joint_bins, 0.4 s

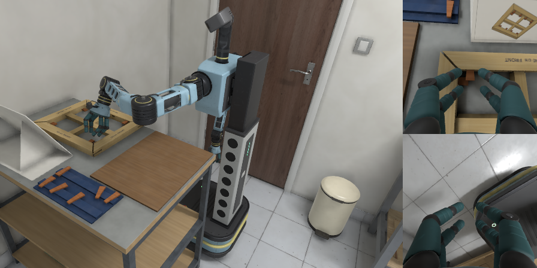R joints 22 32 -118 56 -162 20 130, 149 -281 373, 0 0 -100, -83 56 0, 20, tips 19 -18 131, 19 18 131, -19 18 131, -19 -18 131. L joints 79 88 -82 114 -121 100 27, 402 515 916, 3 53 -85, 100 2 5, 27, tips 19 22 131, 19 -21 131, -19 -20 131, -19 27 132. Torso joints 633. Base. Camera -518 1255 1634, 39 -75 -53, -86 -50 8

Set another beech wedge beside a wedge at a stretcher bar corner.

128 128 129 128 127 128 129 45 128 128 128 128 128 128 128 128 128 128 128 128 127 157 130 136 128 115 107 61 128 128 128 128 128 128 128 126 128 128 123 127 128 128 128 128
